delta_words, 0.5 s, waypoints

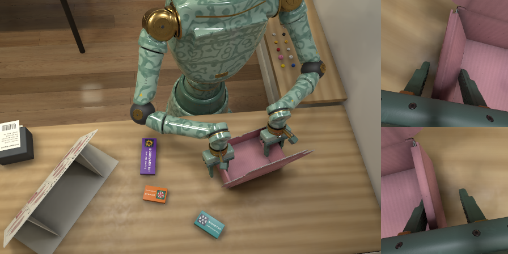R 189 1218 377, 12 92 -37, -94 -2 -35, 50. L 416 1215 468, 14 92 -36, -93 -1 -38, 51. Base. Camera 1243, 6 91 42, 100 -7 0

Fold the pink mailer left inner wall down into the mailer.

R up 1 tipaway 0 L up 2 tipaway 0 close 1 B500500500
